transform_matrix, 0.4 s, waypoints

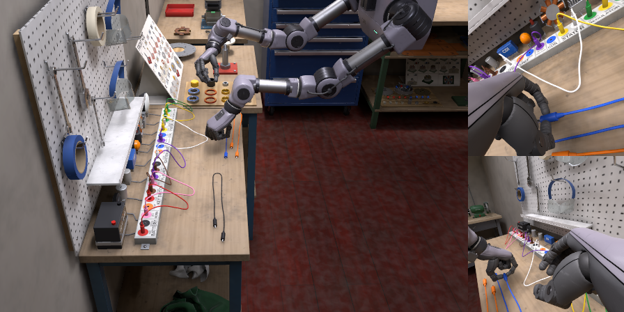R 691 -39 177, -18 68 -71, 87 44 20, 22, tips 15 28 124, 22 66 125, 5 66 125, -11 40 66, -27 38 59. L 688 186 32, -10 -3 -99, -99 -11 11, 0, tips 15 -35 108, 22 -56 109, 5 -44 64, -12 -42 57, -27 -39 52. Base. Camera 853 1713 1000, -12 -82 -56, -99 14 0
right matrix: -0.454 0.873 -0.180 0.691 0.581 0.443 0.682 -0.039 0.675 0.205 -0.709 0.177; gripper: 0.022; thumb: 0.015 0.028 0.124; index: 0.022 0.066 0.125; middle: 0.005 0.066 0.125; ring: -0.011 0.040 0.066; little: -0.027 0.038 0.059
left matrix: 0.117 -0.988 -0.105 0.688 -0.993 -0.114 -0.034 0.186 0.022 0.108 -0.994 0.032; gripper: 0.000; thumb: 0.015 -0.035 0.108; index: 0.022 -0.056 0.109; middle: 0.005 -0.044 0.064; ring: -0.012 -0.042 0.057; little: -0.027 -0.039 0.052
base: 0.000 0.000 0.000

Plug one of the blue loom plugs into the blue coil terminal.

right matrix: -0.452 0.873 -0.181 0.692 0.583 0.443 0.681 -0.039 0.675 0.203 -0.709 0.178; thumb: 0.015 0.027 0.124; middle: 0.005 0.065 0.125; little: -0.027 0.037 0.059
left matrix: 0.245 -0.947 -0.207 0.683 -0.912 -0.152 -0.381 0.103 0.330 0.283 -0.901 0.070; gripper: 0.001; thumb: 0.016 -0.041 0.105; index: 0.021 -0.051 0.106; middle: 0.005 -0.046 0.062; ring: -0.012 -0.043 0.055; little: -0.028 -0.040 0.050
